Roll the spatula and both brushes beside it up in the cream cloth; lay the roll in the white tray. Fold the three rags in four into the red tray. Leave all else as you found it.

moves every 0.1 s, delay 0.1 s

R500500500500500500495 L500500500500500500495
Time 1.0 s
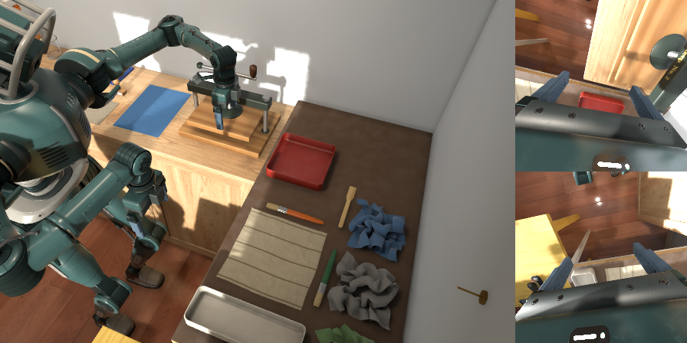C548 R435709394501600500534500594110e390662335 L478710493500600499534501594110e433665553

R503501501500505500500 L502501497500505500500
R509503502500512500492 L504502492500512500491
R513504502500516500500 L506504489500516500500
R513504502500518500495 L507504488500517500495
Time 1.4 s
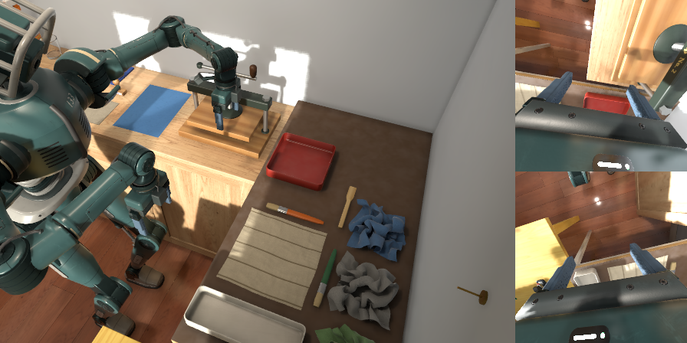C548 R438710395501600500548499588099e391662336 L479711491499600499547501588099e435665550

R512504503500518500500 L506503488500518500500
R513504503500518500495 L506503489500518500495
R513505503500518500500 L506504489500518500500
R513505502500518500495 L506504488500517500495
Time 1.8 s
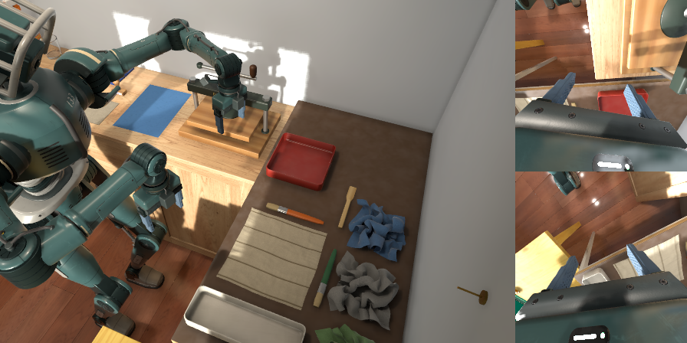C548 R444711396500600500570500571089e394663339 L482713486499600499569501572089e438666546

R513504502500518500500 L506504488500517500500
R513504502500517500495 L506504489500517500495
R512504503500517500500 L507504489500517500500
R513504503500518499495 L507503488500518499495e507497489
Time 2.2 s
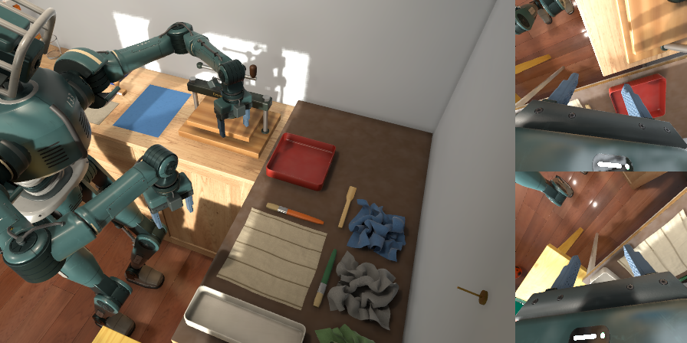C548 R450714397500600500588500547075e397663343 L485715480499600499587501548075e442666541

R513504502500518499500 L506503488500518499500
R513504502500517500495 L506503489500517500495
R513504503500518500500 L506504489500517500500
R513504503499518500495 L506504489500517500495
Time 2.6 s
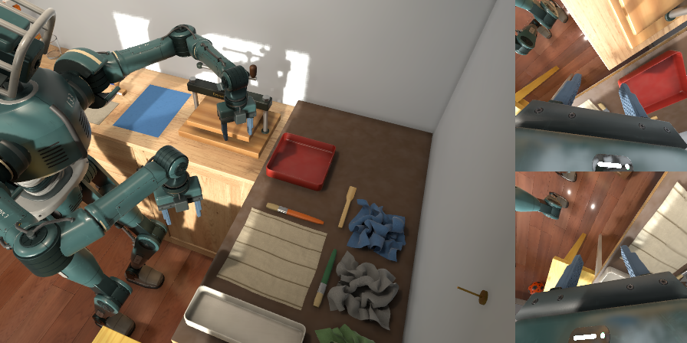C548 R456715398500600500598500521065e400664346 L488716475500600499597501524065e445666537

R513504502499518500500 L506503488500518500500
R513504502500517500495 L506503488500517500495
R513504503500517499500 L506504488500517500500
R512504503500517499495 L506504489500517500495
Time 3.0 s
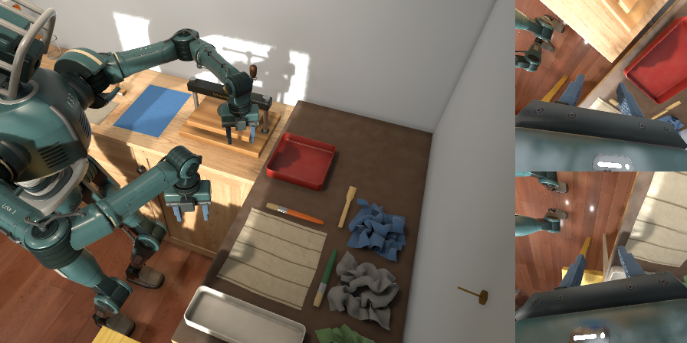C548 R461717399500600500600500498059e403665350 L490717470499600500600501501059e447667532

R512504503500518500500 L506503489500518500500
R513504502500518500495 L507503489500518499495e506498487
R513505503500518500500 L507504488500517499500
R513505503500518500500 L506504488500517500500
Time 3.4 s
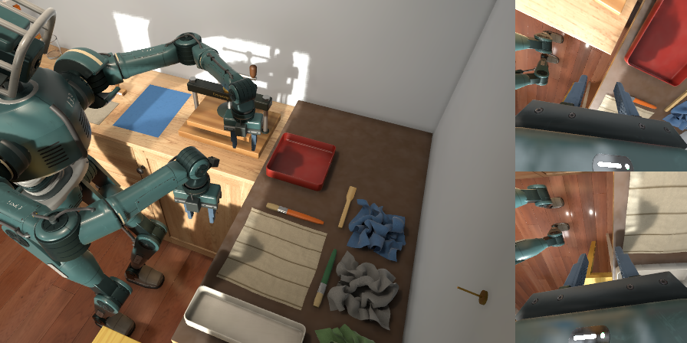C548 R466719400500600500596500471050e406665355 L493719465500600500597500474049e449667526

R509503502500513500500 L504503492500513500500
R504501500
hold
L500500500500500500500
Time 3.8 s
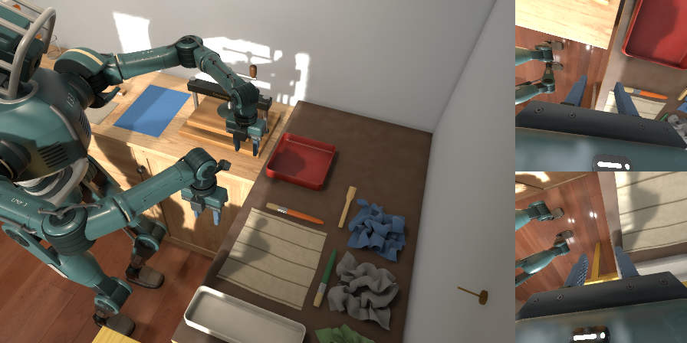C548 R468720400500600500592500460050e407666357 L494720463500600500593500463049e450667524

hold
hold
B503500500
B511500500
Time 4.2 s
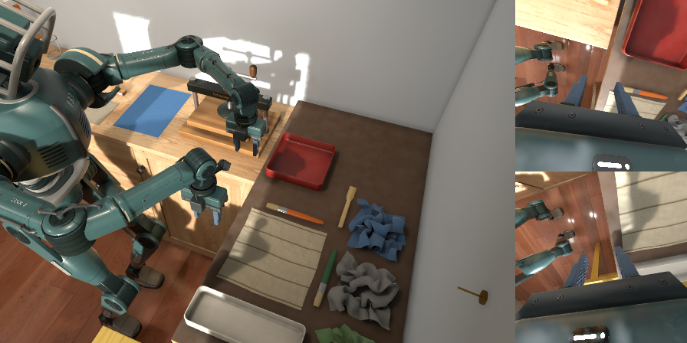C548 R469719400500600500592500460050e408666357 L494719463500600500593500463049e451667524

R501500500 B523499500
B535499500
L502501499 B545499500
B553498500
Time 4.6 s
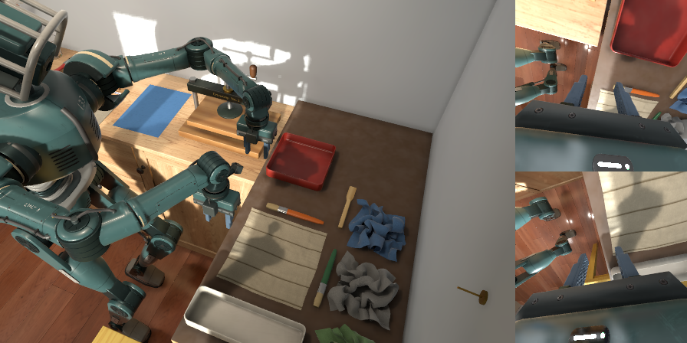C548 R482719395500600500592500460050e421666352 L507719458500600500593500463049e464667519

B558498500
B562498501
B565498501
B565498500
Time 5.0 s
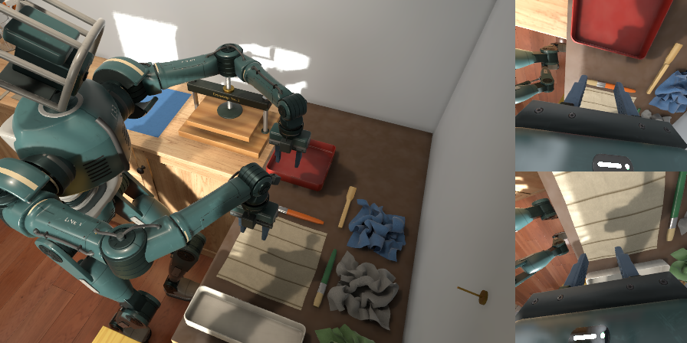C548 R507719385500600500592500460050e446666342 L532720448500600500593500463049e488667509

B564498500
B560498500
B553498500
B545499500
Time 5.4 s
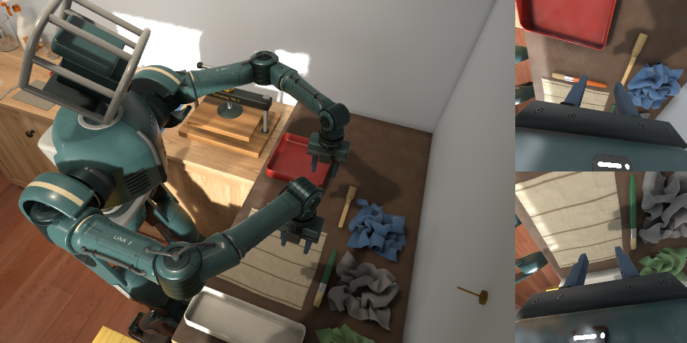C548 R534720375500600500592500460050e470666332 L559720437500600500593500463049e513667499

B536499500
B526499500
B515500500
hold
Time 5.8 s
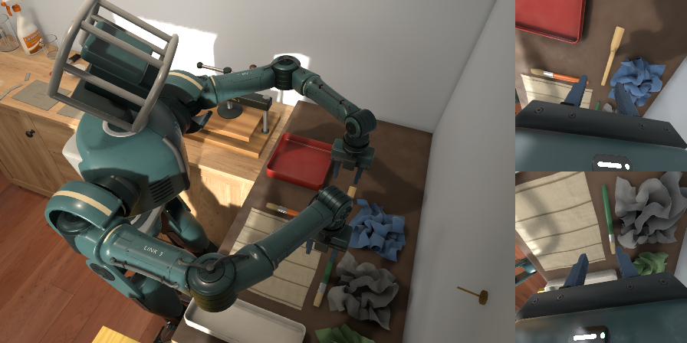C548 R543720371499600500592501460050e482666328 L569720434500600500593500463049e525667495

hold
hold
hold
hold
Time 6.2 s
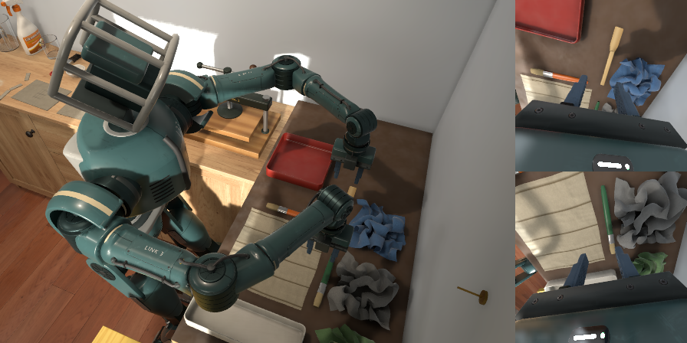C548 R543720371500600500592500460050e482666328 L568720434500600500593500463049e524667495

hold
hold
R504508500500500500497 L504508500500500500497
R507516500500500500494 L508516500500500500493
R509522500 L510522500500501500500
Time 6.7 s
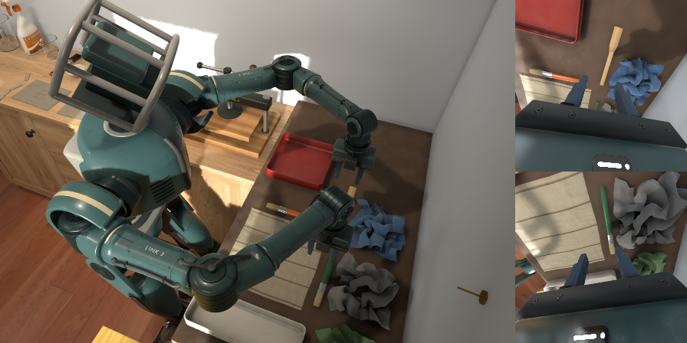C548 R544722371500600500592500460044e482667329 L569722434500600500593500463043e525669494

R509524499500500500496 L510524500500501500496
R508526500 L509527500
R507528500500500500496 L508528499500500500497
R506528500 L506529499500501500500
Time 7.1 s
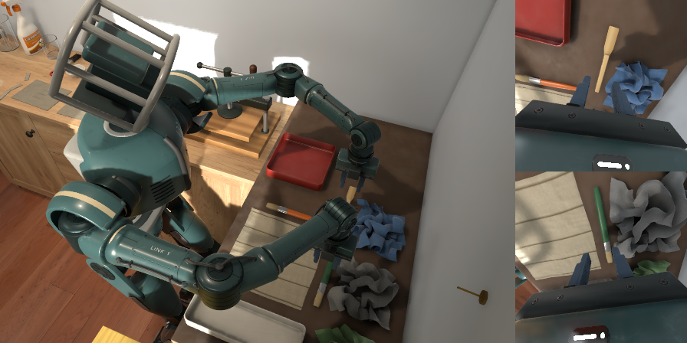C548 R548733371499600500592500460036e484673333 L573733434500600500593500462036e526674491

R504528500 L505529500500501499497
R503527499 L503527500
R502525500500500499495 L502525500500500500500e501507495
R501522500 L501523500
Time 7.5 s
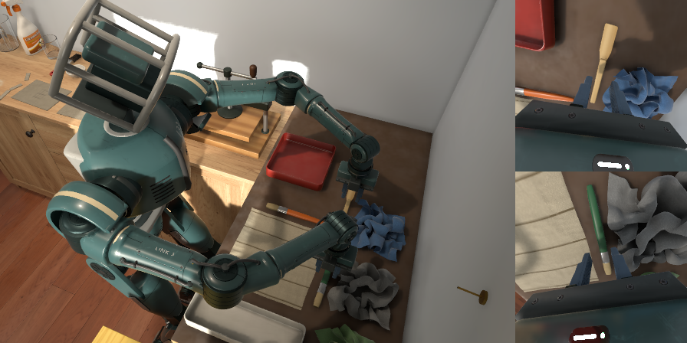C548 R549745371499600500592500460031e485680335 L575745434500600500592500461032e526679489

R501518500 L501518500
R500511500 L500511500
L501503500500501500497
hold
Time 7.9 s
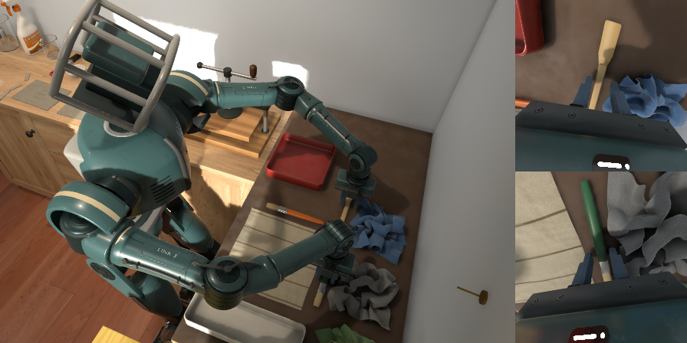C548 R550751371500600500592500460031e485682336 L575752434500600500592500461032e526681488

hold
hold
hold
R500502500 L499501500
R501505500 L499503500
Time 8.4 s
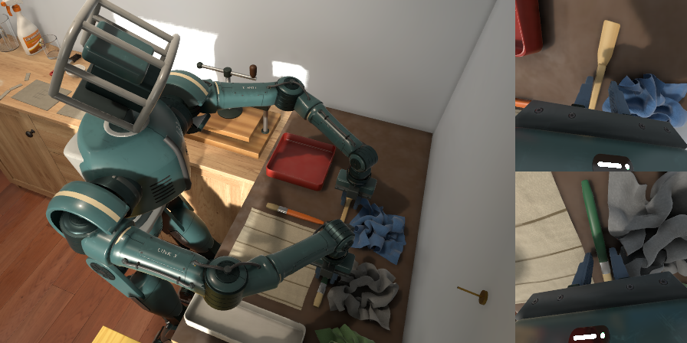C548 R550752371500600500592500460031e485682336 L575752434500600500592500460029e526681488

R500507500 L499505501
R500507500 L499505501
R500506500 L499506501
R500505500 L499506500
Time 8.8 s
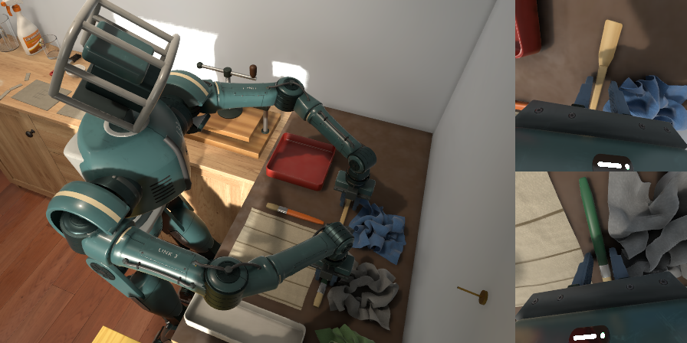C548 R550754371500600500592500460030e485684337 L575754434500600500592500461029e526682488

R500505500 L499507500
R500507500 L500506500
L501504500
hold
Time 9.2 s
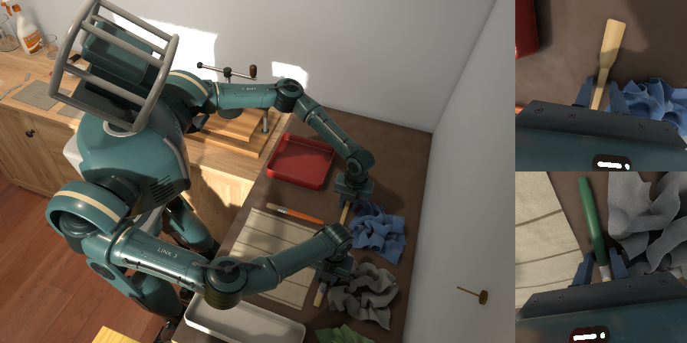C548 R550754371500600500592500460031e485684337 L574756434500600500592500460029e526683488

hold
R500503500 L501500500
R500499500500500501469 L501499500500500500471
hold
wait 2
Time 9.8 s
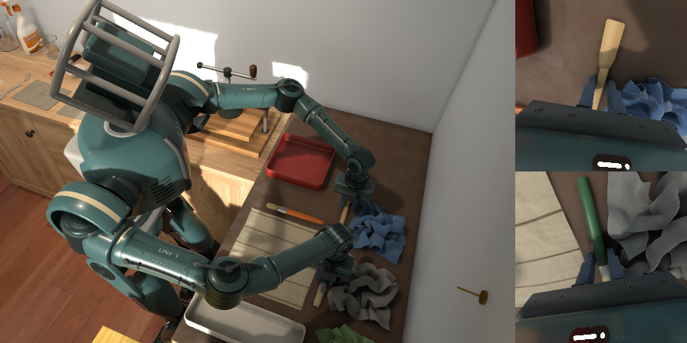C548 R550754371500600500592500460019e485684337 L575756434500600500592500460014e526683488

hold
hold
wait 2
R499493501 L499496500
R497486502 L499491500
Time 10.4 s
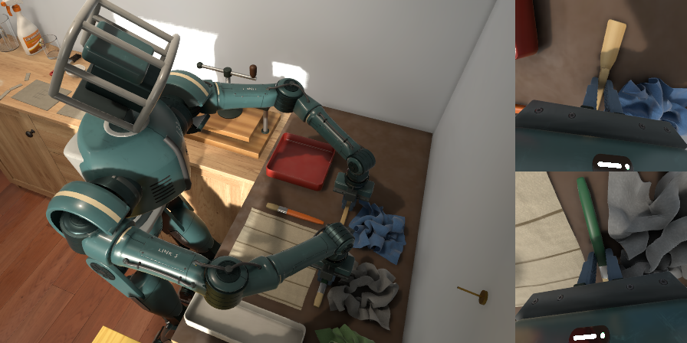C548 R550754371499600500592500460018e485683337 L575755434500600500592500460013e526683488

R493482502 L499488500
R489482504 L498489500
R485483507 L497489500
R481484509 L496488500
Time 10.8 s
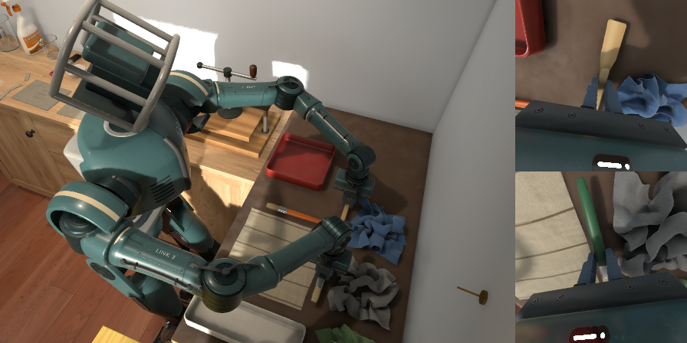C548 R545745373500600500592500460018e483679332 L574750434500600500592500460013e526681490

R477488511 L495489500
R474490512 L494490500
R472493513 L493491501
R471496514 L493492501500499500500
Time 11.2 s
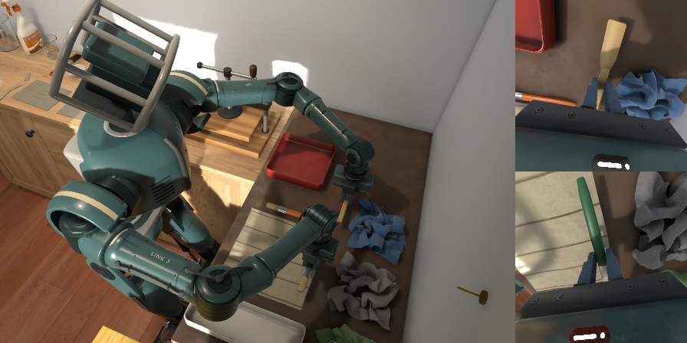C548 R534741379500600500592500460018e481676326 L571745434500600500592500460013e525679492

R472499514 L492493500
R472501514 L491494500
R471504514 L489494501
R472507513500499500500 L488495501
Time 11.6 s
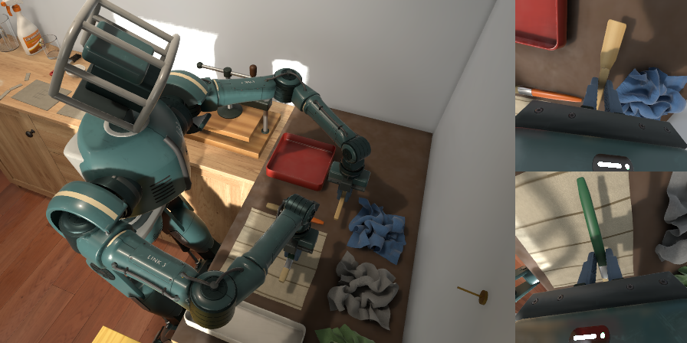C548 R522741385500600500592500460018e480676324 L567742435500600500592500461013e524677495

R475511511 L487496500e497495508
R478513510 L486497500e497495508
R483516509 L486498500
R487517507 L486499500
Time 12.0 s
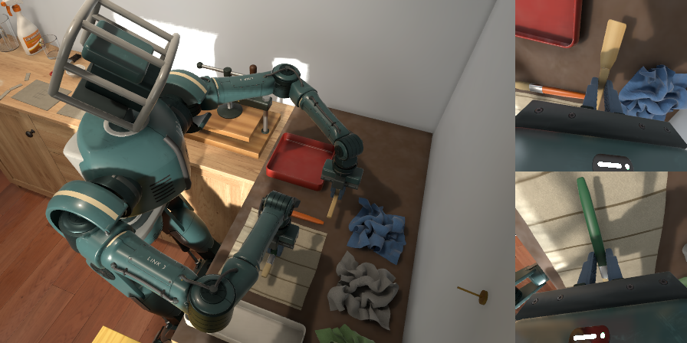C548 R512747390500600500592500461018e479679324 L561741435500600500592500461013e523676499

R492517504 L487499501
R496515503 L489499500
R499509501 L493500500
hold
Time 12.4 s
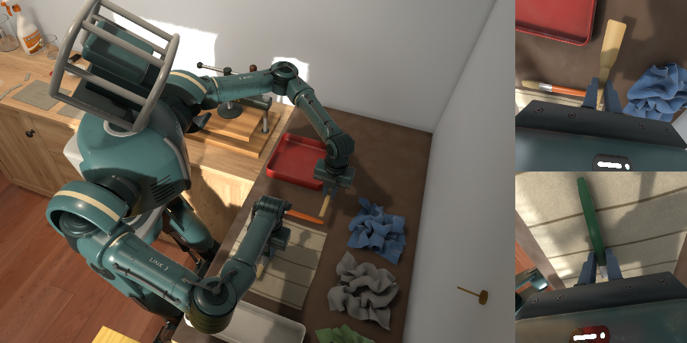C548 R510753391500600500592500461018e479682325 L557740435500600500592500461013e522676501

hold
hold
R500500500500500500510
R500500500500500500509
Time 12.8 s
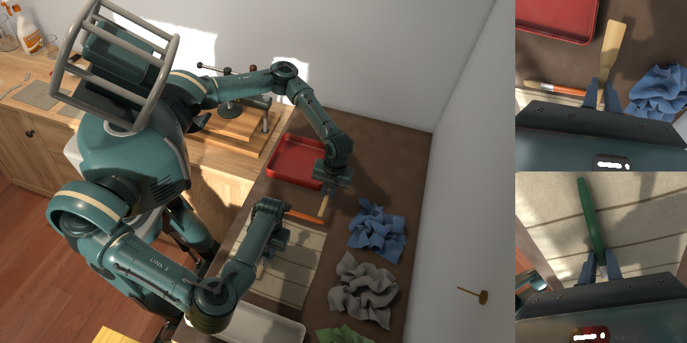C548 R510753391500600500592500461024e479682324 L557741435500600500592500461013e522676501

hold
hold
R500494500
R500482499
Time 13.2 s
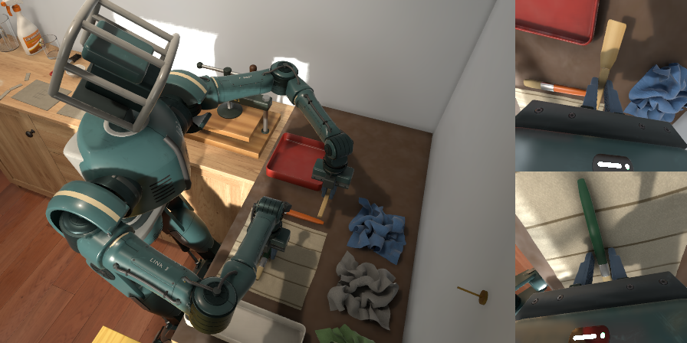C548 R510752391500600500592500461027e479682324 L557741435500600500592500461013e522676501

R499472497
R498468495 L499500499
R495468489500500501503 L496500497
R491469482 L492500495
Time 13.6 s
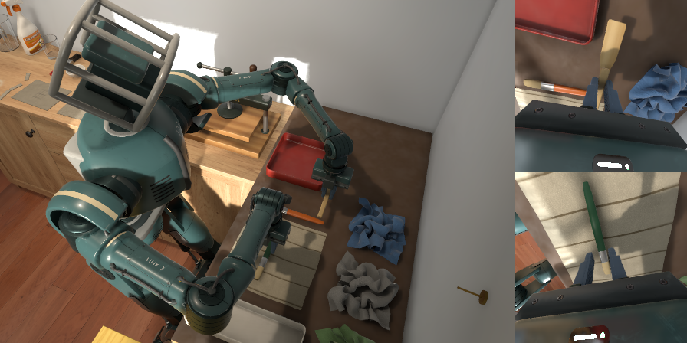C548 R509737387500600500592500461030e478675321 L555741434500600500592500461013e522676501

R487475476500500500504 L488500492
R484483470 L485501489
R482489467 L482501487
R481493466e473493472 L480501486
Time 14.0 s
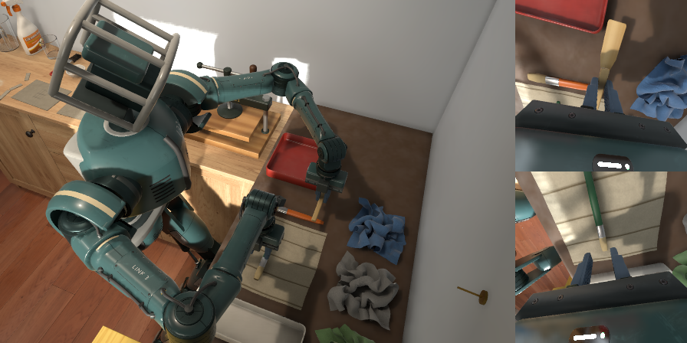C548 R501730374500600500592500461033e469670309 L548741429500600500592500461013e523676499

R480496467500500500504e470494472 L479501486
R480498468 L479501486e503499493
R481499469 L480501486500500500500e503497493
R483499470 L481501486
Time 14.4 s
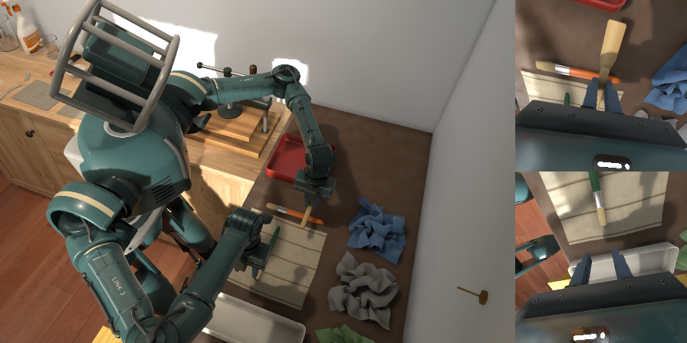C548 R493729361501600501592499461037e455669298 L539741423500600500592500461013e524676496

R484500472 L481501486
R484501473 L481501487
R484501475500500501503 L483501488
R485501477 L484501489
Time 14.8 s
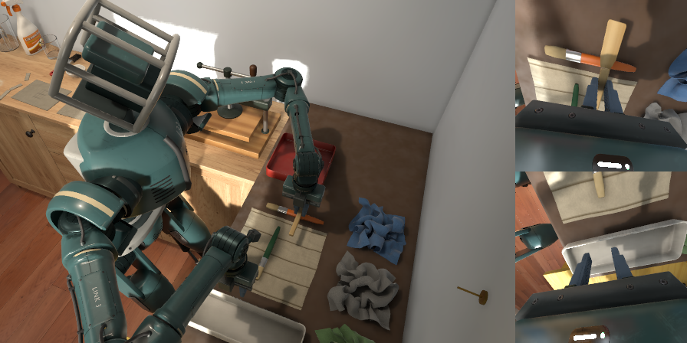C548 R486729350500600501592500461040e441669290 L532742418500600500592500461013e525677492

R489500483 L487501491
R495500492 L494500496
hold
hold
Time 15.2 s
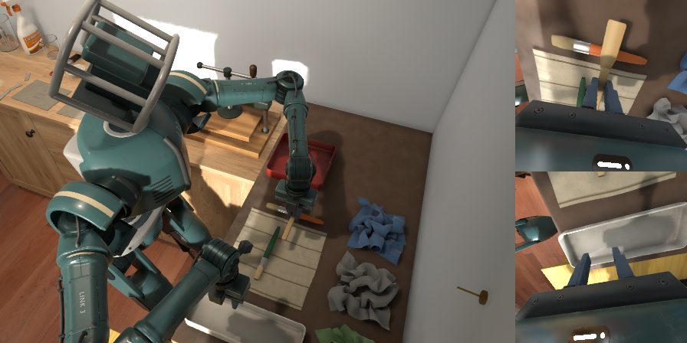C548 R483729346500600500592500461040e435670288 L529742416499600500592500461013e526677490

hold
hold
hold
L492500493500500499500
L483500486
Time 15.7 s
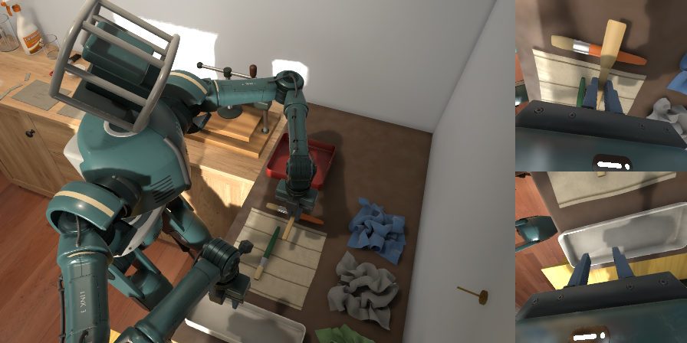C548 R483729346500600500592500461040e435670288 L526742414500600500592500461013e526678490

L478500482
L477500481
L475501480
L474502479
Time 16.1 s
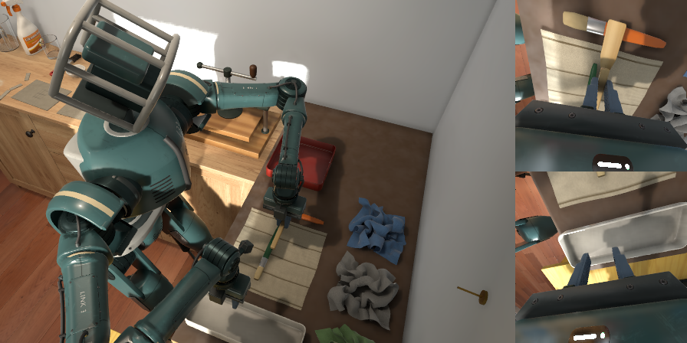C548 R483729346500600500592500461040e435670288 L517742407500600500592500461013e528679481

L474504478e503500474
L474507479e502501474
L477512482e500508476
L483516486
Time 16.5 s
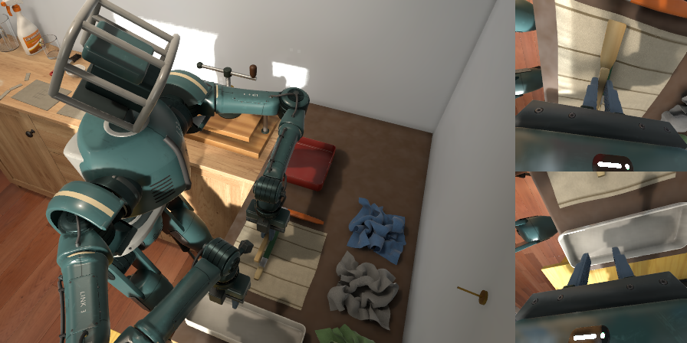C548 R483729346500600500592500461040e435670288 L506745399500600500592500461013e528681469

L491512492
hold
L500500500
hold
L500500500
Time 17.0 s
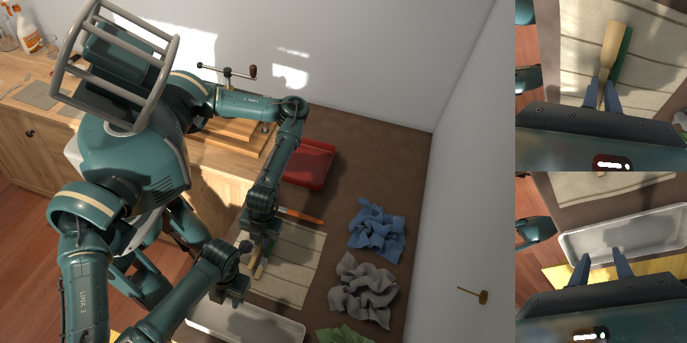C548 R483729346500600500592500461040e435670288 L504748397500600500592500461013e528683467

L500504500
L499508500
L499510500
L499510500
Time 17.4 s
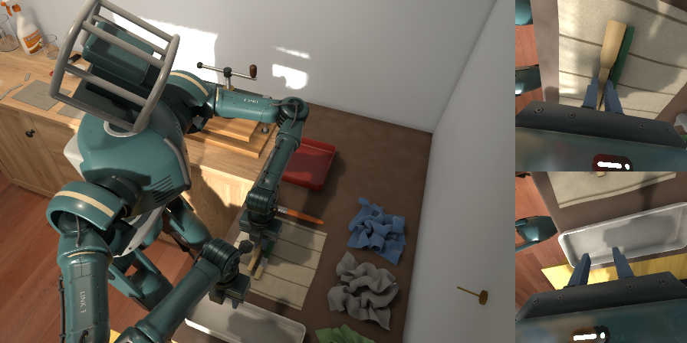C548 R483729346500600500592500461040e435670288 L503751397500600500592500461013e528684466

L500509500
L500509501500500500510
L499506501500500500506
hold
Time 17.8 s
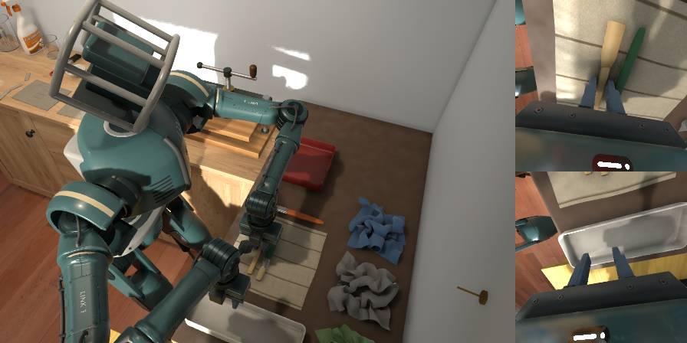C548 R483729346500600500592500461040e435670288 L503754397500600500592500461019e527686466

hold
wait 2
L500489500
L501479500500499500500
L502478502500494500500
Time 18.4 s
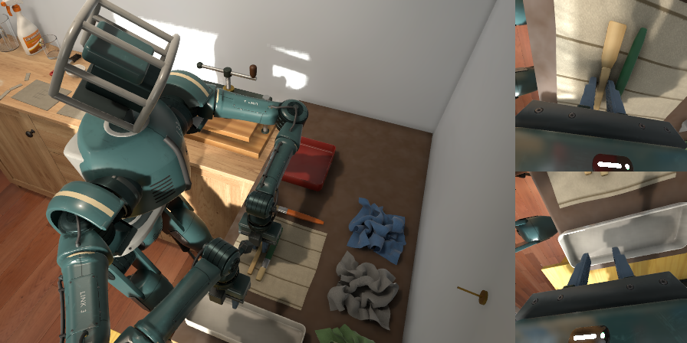C548 R483729346500600500592500461040e435670288 L503750397500600500592500462019e528684467

L504483504500489500503
L505488507500485500500
L507490508500482500504
L508492510500482500500
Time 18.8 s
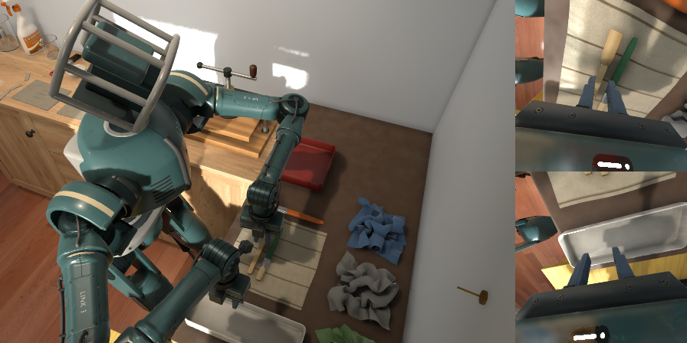C548 R483729346500600500592500461040e435670288 L505744399500600500598500479023e528682470

L509493511499482500500
L511494513499482500500e499494515
L512495514500482500500
L512497515500482500500
